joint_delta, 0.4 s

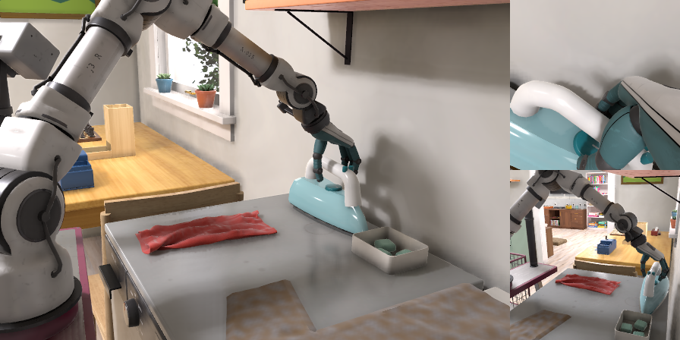R joints -44 39 -35 93 31 19 -7, 942 126 960, 0 0 -100, 100 5 0, 49, tips 15 15 124, 21 78 125, 4 79 125, -12 79 122. Camera 358 -849 1288, 35 89 -27, 93 -37 1

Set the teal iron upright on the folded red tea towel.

R500500500500500500500486t500506500i500492500m500492500r500491500
